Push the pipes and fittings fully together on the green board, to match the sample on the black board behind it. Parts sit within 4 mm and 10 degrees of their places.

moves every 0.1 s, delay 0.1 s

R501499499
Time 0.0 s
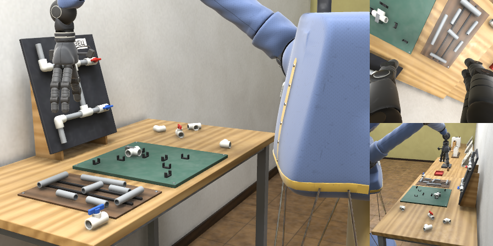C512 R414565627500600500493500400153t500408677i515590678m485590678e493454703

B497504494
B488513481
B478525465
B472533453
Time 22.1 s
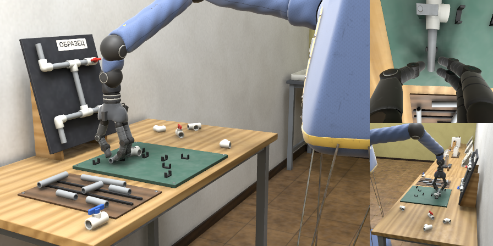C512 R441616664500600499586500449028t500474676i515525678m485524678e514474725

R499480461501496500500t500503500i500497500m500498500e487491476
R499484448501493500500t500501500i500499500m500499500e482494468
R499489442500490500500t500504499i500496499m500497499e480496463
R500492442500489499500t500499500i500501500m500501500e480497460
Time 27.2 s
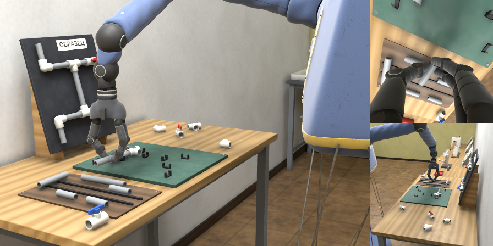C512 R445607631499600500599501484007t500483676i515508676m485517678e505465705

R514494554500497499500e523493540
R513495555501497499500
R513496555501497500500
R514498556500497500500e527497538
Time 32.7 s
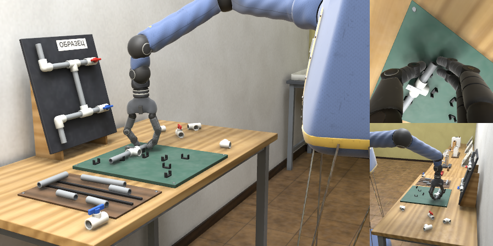C512 R463621707502600502600498498027t500475676i515523678m485524678e543484757

hold
Ri500501500
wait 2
R501491499
R501483501500501501500
R502478510500502501500
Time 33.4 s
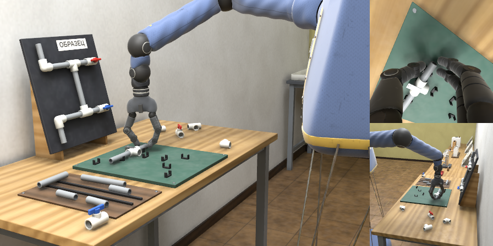C512 R463617708501600502600499497027t500475676i515524678m485524678e544483757

R503477522500504500500t500495500i500505500m500505500
R504481536500513500500t500490500i500510500m500510500
R505486546500523500500e525499517
R505490549499529500500
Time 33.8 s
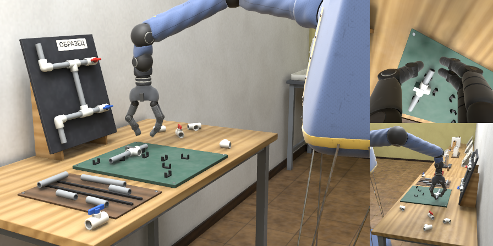C512 R465610723501600501597499478043t500466676i515532678m485532678e554480763

R505492547500531500500
R505495545501533500500
R504495542501534500500
R505497541500534500500e516509510
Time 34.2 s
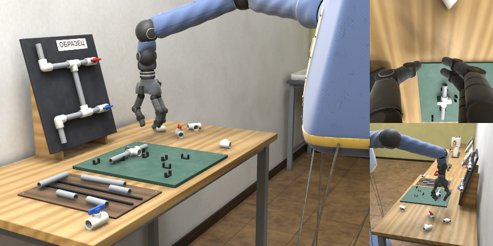C512 R467608743502600500574499433047t500465676i515534678m485534678e564484770

R504498540500533501500e514506508
R504498541501534501500
R505499542501534500500
R505501543501533500500
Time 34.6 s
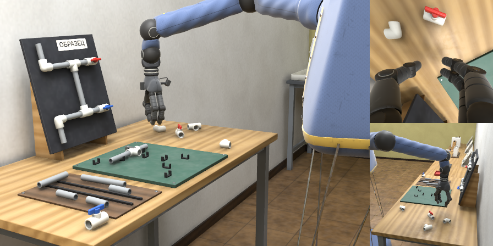C512 R469608762501600499531499405047t500465676i515534678m485534678e571487773

R505502543501531500500
R505503543501528501500
R504504540501524501500e502509502
R504506533501518500500e498507500
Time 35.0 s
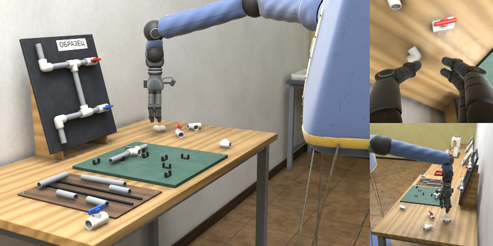C512 R471610782500600499488499401047t500465676i515534678m485534678e575491775

R503507526501513500500e496507499
R502507517
R502506509501502501500
R501504503
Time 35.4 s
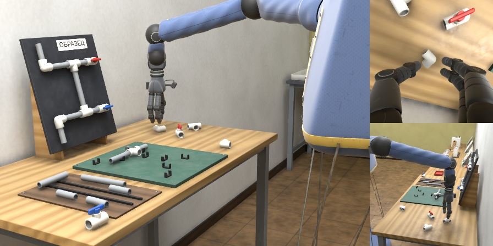C512 R472614791500600499476499403047t500465676i515534678m485534678e575493776

R501501500501500500500
R501499499
hold
hold
hold
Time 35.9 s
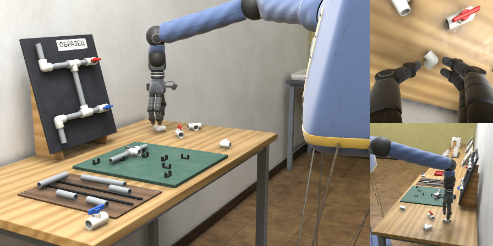C512 R473615791500600500476500403047t500465676i515534678m485534678e575493776

hold
R501503499500499500500
R502509499500497500500
R502514499
R501515499
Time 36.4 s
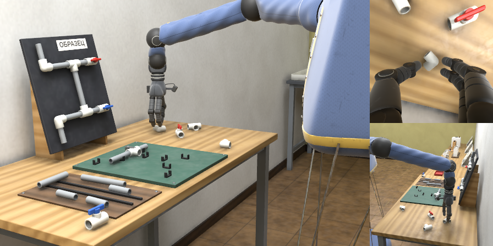C512 R473619791500600500478500402047t500465676i515534678m485534678e575495776

R501513499500499500500
R501509499
R501505498
R501502498t500504500i500496500m500496500
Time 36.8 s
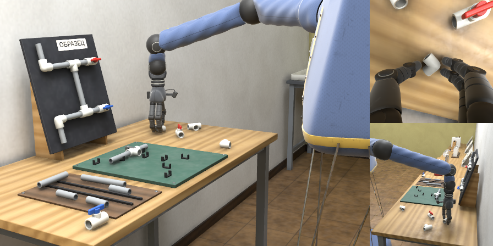C512 R473624791500600500479500402047t500465676i515534678m485534678e574497775

Rt500511500i500488500m500489500
R501499499t500511500m500489500
Rt500501500i500499500m500499500
Rt500505499i500497499m500497499
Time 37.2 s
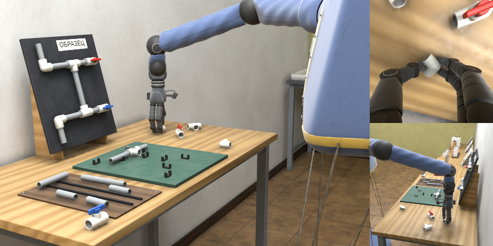C512 R473624791500600500479500402031t500473677i515526678m485526678e574498775

Rt500511496i500492497m500493497
Rt500515495i500488497m500489497
Ri500489497m500489497
Rt500513496i500488497m500488497
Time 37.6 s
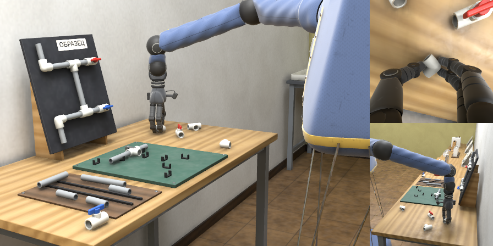C512 R473625791500600500479500402027t500475676i515524678m485525677e574498775

hold
hold
R501490498t500514495
R500482497
R498476490
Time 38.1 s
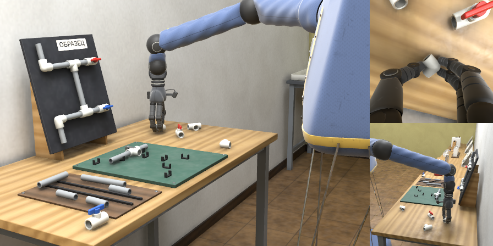C512 R473621791500600500479500402027t500475676i515524678m485524677e574496776

R495473479e497490498
R491474463501498500500e491487495
R488478450501496500500
R486482443500495500500
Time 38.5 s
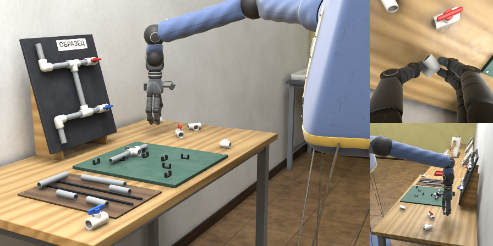C512 R468611776499600501482501402027t500475676i515524678m485524677e573491774

R485486442499495499500
R485490442499495499500e474497487
R485492441500494500500e472495485
R486493442500493500500e471491483
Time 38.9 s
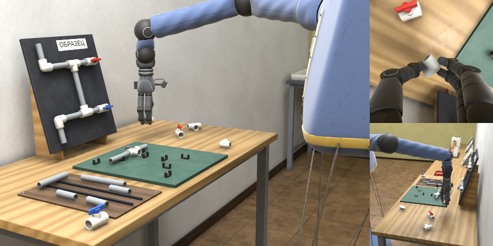C512 R461607751500600501490501400027t500475676i515524678m485524677e563488770

R486494441499493500500e469486480
R485495441499493500500e469488479
R485496440499493500500e468495478
R485497441499493500500e468499477
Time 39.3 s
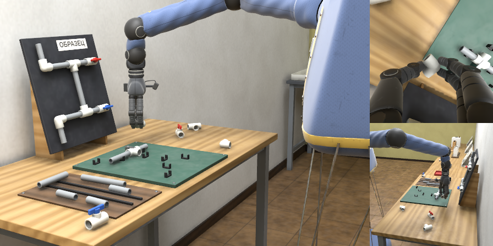C512 R453605725500600500501500400027t500475676i515524678m485524677e549482761

R486498442500493500500
R485499441500493500500
R485500440499493500500
R485502440499493500500e467503470
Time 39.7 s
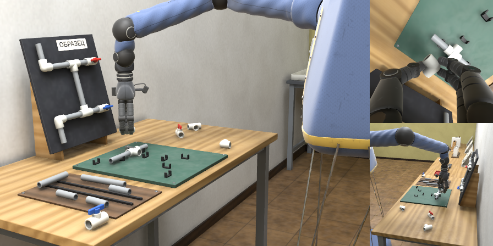C512 R446606700500600500512500401027t500475676i515524678m485524677e535483750

R486503441500493500500e466503467
R486504442500494500500e467506466
R486506443500495501500e469506465
R487507446500495501500
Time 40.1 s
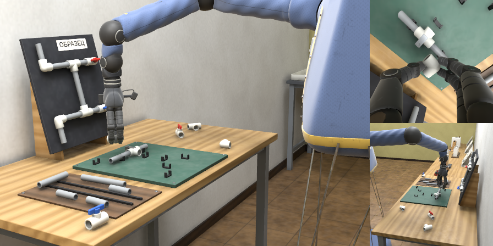C512 R438608675500600501521501402027t500475676i515524678m485524677e520483734

R489508453499496500500
R491510462499497500500
R493511472
R496511481500499501500
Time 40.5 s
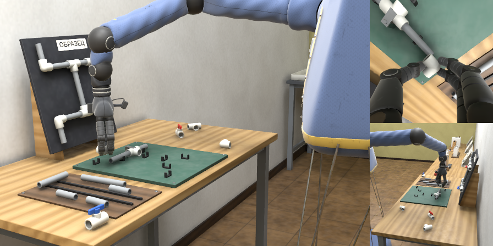C512 R433613658501600500525500403027t500475676i515524678m485524677e510488723

R498508490
R500504495
R501502498
hold
